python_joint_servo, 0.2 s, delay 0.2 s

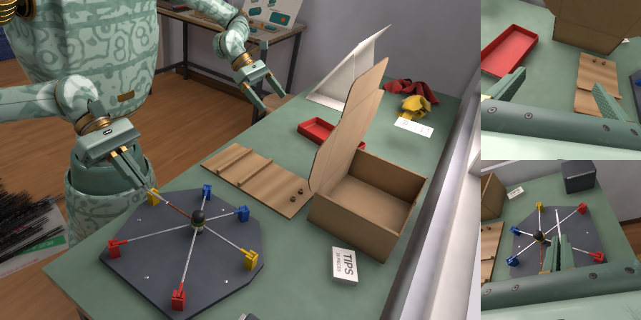R joints 53 63 -71 135 31 -85 -76, 494 -245 161, 82 0 -57, 0 -100 0, 3. L joints 38 59 -54 134 31 -85 -84, 498 253 160, 83 0 -56, 1 -100 1, 110. Torso joints 298. Base. Camera 904 -550 596, -42 68 -60, 81 58 9
right.servo_j([0.922, 1.100, -1.239, 2.353, 0.537, -1.479, -1.323])
right.gripper.move(0.003)
left.servo_j([0.670, 1.034, -0.941, 2.340, 0.535, -1.487, -1.472])
left.gripper.move(0.110)
torso.move(0.298)
base.move(0.000, 0.000, 0.000)

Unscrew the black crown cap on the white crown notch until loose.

right.servo_j([0.923, 1.103, -1.238, 2.354, 0.539, -1.476, -1.326])
right.gripper.move(0.000)
base.move(0.024, -0.081, 0.000)
